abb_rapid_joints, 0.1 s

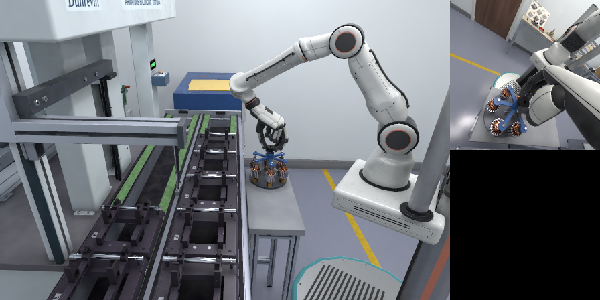R joints -12 30 92 -147 -116 31, 510 48 949, -1 -1 -100, -94 -35 1, 25, tips 21 44 176, 34 88 177, 9 92 178, -15 61 79, -31 60 72. Torso joints 523. Base. Camera -22 1088 1494, 54 -72 -44, -80 -60 1
MoveAbsJ [-11.6,30.4,92.4,-147.3,-115.7,30.9], vmax, fine, tool0;
g_MoveTo 25.1;
Set_thumb [20.9,43.8,175.6];
Set_index [33.8,88.5,176.9];
Set_middle [8.6,91.9,177.8];
Set_ring [-14.6,61.1,79.5];
Set_little [-31.2,59.7,72.3];
Set_torso [523.3];
Set_base [0.0,0.0,0.0];

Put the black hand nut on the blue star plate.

MoveAbsJ [-4.5,30.7,91.6,-134.2,-114.4,48.9], vmax, fine, tool0;
g_MoveTo 9.9;
Set_thumb [22.4,75.4,163.7];
Set_index [31.3,75.7,172.8];
Set_middle [8.6,74.1,171.0];
Set_ring [-15.0,61.7,79.1];
Set_little [-30.6,59.6,72.3];
